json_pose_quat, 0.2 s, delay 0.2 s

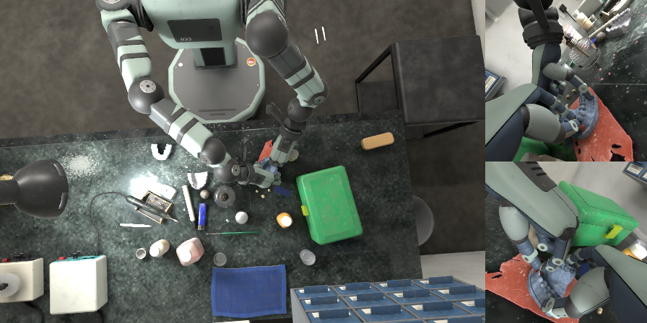R 537 200 25, -31 20 -93, 57 82 -2, 56, tips 13 7 104, 20 74 105, 6 78 105, -9 36 46. L 508 219 37, 25 -11 -96, -88 39 -27, 0, tips 13 -33 103, 14 -45 104, 5 -37 57, -9 -35 51. Camera 608 123 1036, -10 0 -100, 4 100 -1
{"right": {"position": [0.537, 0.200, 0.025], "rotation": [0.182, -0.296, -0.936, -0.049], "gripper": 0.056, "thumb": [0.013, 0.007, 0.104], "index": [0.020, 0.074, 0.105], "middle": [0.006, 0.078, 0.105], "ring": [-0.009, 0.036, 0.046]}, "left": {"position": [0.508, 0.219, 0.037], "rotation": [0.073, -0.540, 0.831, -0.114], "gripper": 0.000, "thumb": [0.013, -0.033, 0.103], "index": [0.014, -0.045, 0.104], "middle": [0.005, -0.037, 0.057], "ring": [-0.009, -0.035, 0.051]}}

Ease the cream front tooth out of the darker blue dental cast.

{"right": {"position": [0.536, 0.201, 0.024], "rotation": [0.183, -0.296, -0.936, -0.049], "gripper": 0.041, "thumb": [0.015, 0.033, 0.100], "index": [0.019, 0.062, 0.105], "middle": [0.005, 0.064, 0.103]}, "left": {"position": [0.508, 0.219, 0.048], "thumb": [0.015, -0.042, 0.101], "index": [0.015, -0.038, 0.101], "middle": [0.005, -0.037, 0.054], "ring": [-0.009, -0.036, 0.048]}}
